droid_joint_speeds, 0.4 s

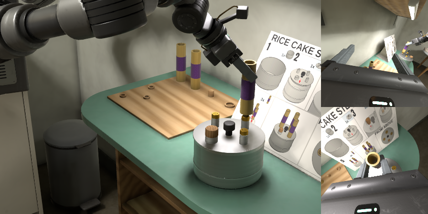R joints 125 56 -117 110 -66 -19 -29, 618 -424 252, 66 -13 -74, -19 -98 0, 31. L joints 54 56 -27 137 -44 -25 -81, 538 192 361, 75 -66 -7, -66 -75 -3, 110. Torso joints 693. Camera 55 -1461 734, 28 85 -44, 95 -32 -1

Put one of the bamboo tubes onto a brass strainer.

[-0.03, 0.02, -0.01, 0.03, 0.02, -0.04, 0.00, 0.81, 0.00, 0.00, 0.00, 0.00, 0.00, 0.00, 0.00, 0.00, 0.000]
